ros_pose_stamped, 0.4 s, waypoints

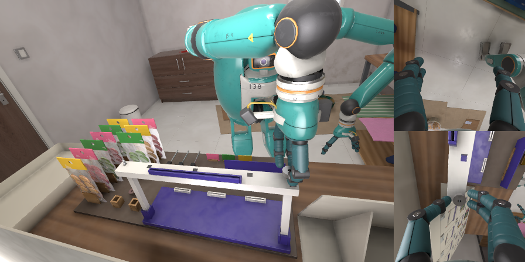R 634 -98 1021, 0 -2 -100, -99 12 0, 30, tips 0 -24 145, 12 23 147, -12 23 147. L 116 364 589, 0 0 -100, -1 -100 0, 126, tips 0 75 145, 12 -74 147, -12 -74 147. Base. Camera 909 -218 1298, -85 -10 -52, -1 98 -18
right_pose: {position: {x: 0.6336, y: -0.0976, z: 1.0213}, orientation: {x: 0.664, y: -0.748, z: 0.005, w: 0.007}}
right_gripper: {position: 0.0298}
right_thumb: {thumb_x: 0.0000, thumb_y: -0.0241, thumb_z: 0.1455}
right_index: {index_x: 0.0115, index_y: 0.0230, index_z: 0.1468}
right_middle: {middle_x: -0.0115, middle_y: 0.0226, middle_z: 0.1471}
left_pose: {position: {x: 0.1163, y: 0.3635, z: 0.5885}, orientation: {x: 1.000, y: -0.004, z: -0.001, w: 0.001}}
left_gripper: {position: 0.1261}
left_thumb: {thumb_x: 0.0000, thumb_y: 0.0751, thumb_z: 0.1454}
left_index: {index_x: 0.0115, index_y: -0.0741, index_z: 0.1465}
left_middle: {middle_x: -0.0115, middle_y: -0.0741, middle_z: 0.1465}
base: {forward: 0.0000, left: 0.0000, turn_left: 0.000}

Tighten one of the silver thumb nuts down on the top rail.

right_pose: {position: {x: 0.6336, y: -0.0956, z: 1.0213}, orientation: {x: 0.684, y: -0.729, z: 0.004, w: 0.007}}
right_gripper: {position: 0.0026}
right_thumb: {thumb_x: 0.0000, thumb_y: -0.0153, thumb_z: 0.1455}
right_index: {index_x: 0.0115, index_y: 0.0140, index_z: 0.1468}
right_middle: {middle_x: -0.0115, middle_y: 0.0124, middle_z: 0.1471}
left_pose: {position: {x: 0.1157, y: 0.3641, z: 0.5893}, orientation: {x: 1.000, y: 0.000, z: 0.000, w: 0.001}}
base: {forward: -0.0008, left: -0.0003, turn_left: 0.000}
